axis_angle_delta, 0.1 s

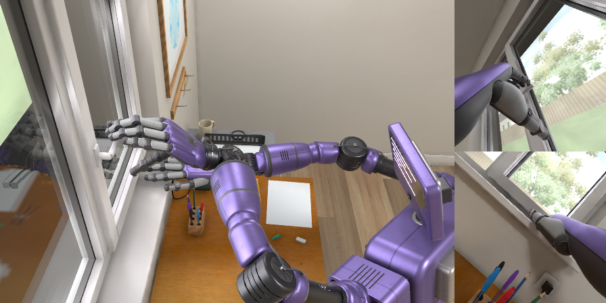R 968 496 960, 45 52 -73, 36 64 68, 50, tips 97 182 130, 46 246 176, 8 269 177, -31 254 171, -69 211 155. L 811 754 1434, 49 85 -20, -3 -21 -98, 168, tips 26 19 216, 37 -182 218, 7 -183 219, -22 -184 213, -49 -181 180. Camera -185 1229 2295, 58 -52 -63, -67 -75 1

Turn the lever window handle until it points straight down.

right position: 0.3 -0.2 -0.1; rotation: -0.71 0.52 -0.47 2.5; gripper: 5.0; thumb: 0.0 0.0 0.0; index: 0.1 0.5 -0.7; little: -0.1 0.4 -0.6
left position: 0.1 0.0 -1.0; rotation: 0.38 0.93 -0.01 1.2; thumb: 0.0 0.0 0.0; index: 0.0 0.0 0.0; ring: 0.0 0.0 0.0; little: 0.0 0.0 0.0
